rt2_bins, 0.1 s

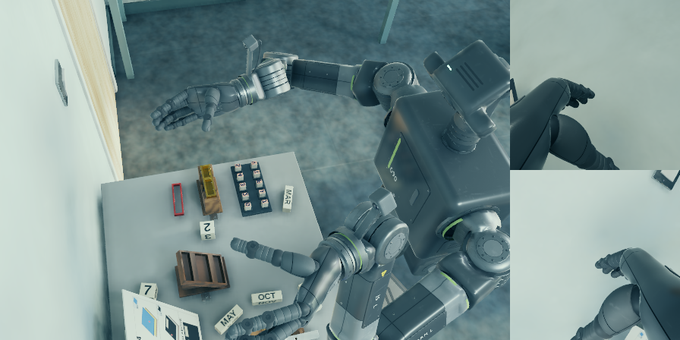R 531 -139 569, 63 77 12, 77 -59 -25, 96, tips 15 -12 123, 21 106 124, 4 106 125, -13 107 122, -28 104 102. L 510 288 750, 96 -24 11, -23 -97 -8, 96, tips 15 12 123, 21 -106 124, 4 -106 125, -13 -107 122, -28 -104 102. Base. Camera 565 521 1354, -16 -54 -82, -97 23 3

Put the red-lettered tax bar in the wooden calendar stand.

0 128 127 128 128 128 128 0 128 128 128 128 128 128 128 128 128 128 128 128 128 128 128 128 127 128 128 128 128 0 128 128 128 128 128 128 128 128 128 128 128 128 128 128 128 128 128 128
